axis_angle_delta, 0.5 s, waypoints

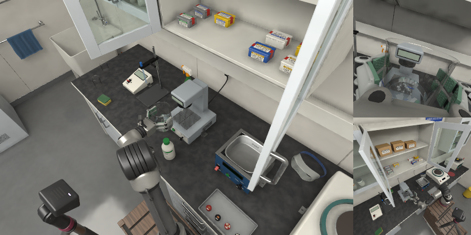R 633 425 305, 100 7 -7, 7 -100 -1, 106. Camera 231 -255 1219, 37 52 -77, 73 -67 -10

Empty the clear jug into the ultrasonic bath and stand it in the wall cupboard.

position: 5.9 -11.5 0.0; rotation: 0.51 -0.07 -0.86 11.9; gripper: 9.4
